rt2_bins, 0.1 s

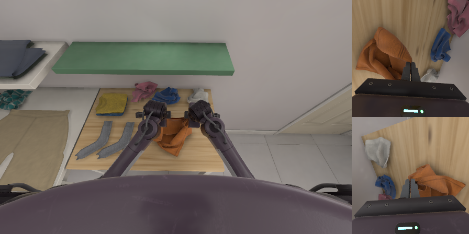R 477 -80 147, 41 4 -91, -91 5 -40, 3. L 480 60 146, 40 -7 -91, 92 0 40, 2. Base. Head 0 58. Camera 123 0 730, 53 0 -85, 0 -100 0

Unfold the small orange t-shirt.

0 128 128 128 128 128 128 255 128 128 128 128 128 128 254 128 128 128 128 128
